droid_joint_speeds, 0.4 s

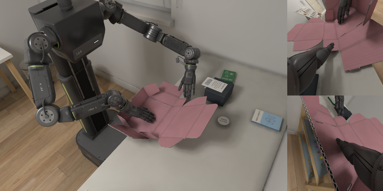R joints 27 33 -60 108 23 -59 28, 441 -48 793, 0 -1 -100, 81 58 -1, 25, tips 47 87 62, 22 121 81, 0 128 86, -15 122 82, -33 103 71. L joints 38 37 -36 69 77 -70 -60, 557 256 824, -1 5 -100, -38 92 6, 18, tips 46 -87 62, 12 -107 92, -2 -128 86, -14 -119 85, -33 -103 72. Torso joints 756. Base. Camera 953 -534 1665, -48 52 -71, 79 60 -9

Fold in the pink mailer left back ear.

[0.01, 0.00, 0.00, -0.01, 0.01, 0.00, 0.00, 0.90, 0.000, 0.000, 0.000, 0.000, 0.000, 0.000, 0.004, 0.000, -0.001, 0.000, 0.000, 0.000, 0.000, 0.000, 0.000, -0.04, 0.11, -0.17, 0.42, 0.06, 0.06, 0.23, 0.67, 0.000, 0.000, 0.000, 0.015, -0.009, -0.009, 0.009, -0.003, -0.004, 0.000, 0.000, 0.000, 0.000, 0.001, -0.002, -0.001, 0.000, 0.000, -0.003]
